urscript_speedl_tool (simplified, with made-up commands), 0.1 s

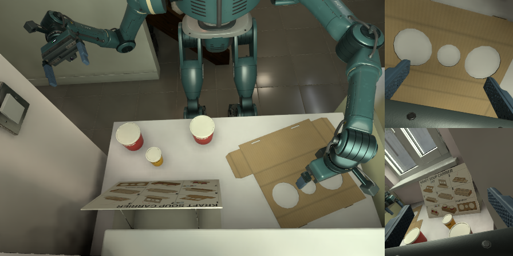R -408 515 488, 41 11 -91, -89 28 -37, 110. L 298 704 209, 0 100 -1, -94 0 -34, 110. Base. Camera 802, -8 88 48, 100 9 0

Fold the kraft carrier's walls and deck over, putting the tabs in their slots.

right: speedl(in_tool([-0.087, -0.110, 0.128, 0.36, -0.25, -0.18]), a=5)
right: rq_move(93)
left: speedl(in_tool([-0.001, 0.001, 0.100, 0.00, 0.00, 0.00]), a=5)
left: rq_move(35)
set_base([0.000, 0.000, 0.00])
